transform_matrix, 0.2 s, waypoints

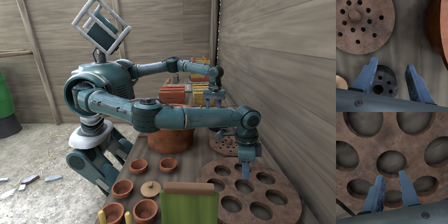R 632 -340 85, 9 -3 -100, 26 97 0, 24. L 572 60 147, -5 -14 -99, -94 34 0, 46. Base. Camera 429 -852 527, -10 92 -38, 99 9 -5
right matrix: -0.961 0.260 0.091 0.632 0.259 0.965 -0.025 -0.340 -0.094 -0.001 -0.996 0.085; gripper: 0.024
left matrix: -0.337 -0.940 -0.049 0.572 -0.929 0.341 -0.145 0.060 0.153 -0.003 -0.988 0.147; gripper: 0.046
base: 0.000 0.000 0.000

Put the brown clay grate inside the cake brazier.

right matrix: -0.961 0.260 0.091 0.632 0.259 0.966 -0.025 -0.340 -0.095 -0.001 -0.995 0.086
left matrix: -0.186 -0.982 -0.032 0.583 -0.960 0.189 -0.208 0.047 0.210 -0.008 -0.978 0.138
